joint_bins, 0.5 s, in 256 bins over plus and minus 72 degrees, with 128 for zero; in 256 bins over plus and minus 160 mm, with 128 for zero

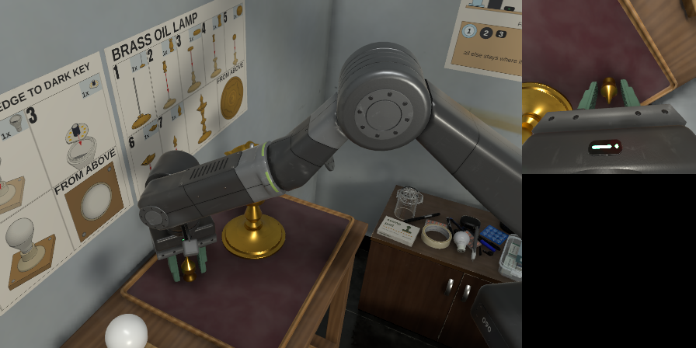R joints 16 67 50 0 63 56, 693 -248 30, 0 0 -100, 95 31 0, 42. Torso joints 415. Camera 615 351 693, -9 -80 -59, -99 11 0

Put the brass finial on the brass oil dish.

128 128 129 128 127 128 0 128
